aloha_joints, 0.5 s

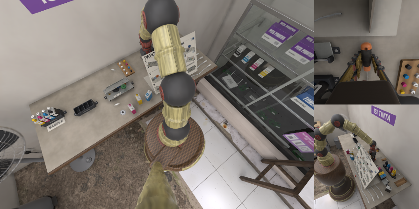R joints 31 21 31 85 -1 41 162, 544 -319 874, 2 -1 -100, 21 98 0, 31. Torso joints 183. Base. Camera 9 128 1653, 27 -28 -92, -73 -69 -1
[0.538, 0.363, 0.542, 1.489, -0.011, 0.721, 2.823, 0.23, 0.183, 0.000, 0.000, 0.000]

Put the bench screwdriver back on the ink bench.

[0.534, 0.381, 0.536, 1.474, -0.023, 0.745, 2.837, 0.33, 0.183, 0.000, 0.000, 0.000]
